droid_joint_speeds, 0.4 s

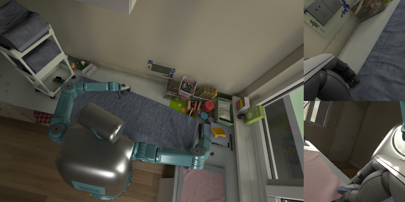R joints 14 104 -46 76 122 -115 -153, 144 -599 796, -60 4 -80, -51 75 42, 0, tips 18 35 125, 21 51 126, 5 45 125. L joints 101 22 -93 91 56 -53 45, 629 -1 778, 5 -4 -100, -82 57 -7, 31, tips 15 -24 124, 21 -69 125, 4 -70 125. Torso joints 132. Camera -24 -189 1928, 48 -4 -88, 19 -97 15

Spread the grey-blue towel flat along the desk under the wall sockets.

[-0.02, 0.00, 0.02, 0.00, 0.00, 0.00, -0.03, 1.00, 0.000, 0.000, 0.000, 0.000, 0.000, 0.000, 0.000, 0.000, 0.000, 0.00, 0.00, 0.00, 0.00, 0.00, 0.00, 0.00, 0.67, 0.000, 0.000, 0.000, 0.000, 0.000, 0.000, 0.000, 0.000, 0.000, 0.001]
